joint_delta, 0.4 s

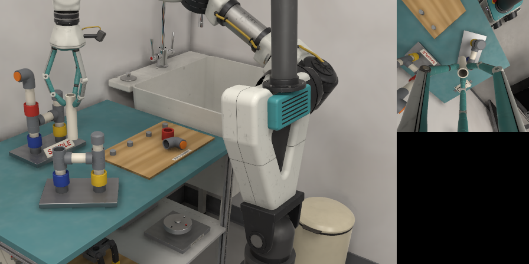R joints 126 2 -105 65 -59 90 120, 554 145 257, 0 2 -100, -49 87 2, 20, tips 0 -16 198, 14 8 199, -15 9 199. Torso joints 246. Base. Camera -472 880 759, 57 -70 -43, -76 -65 5

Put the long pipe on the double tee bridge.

R498429507436510505512485t500514496i479488491m519489492 B500500500
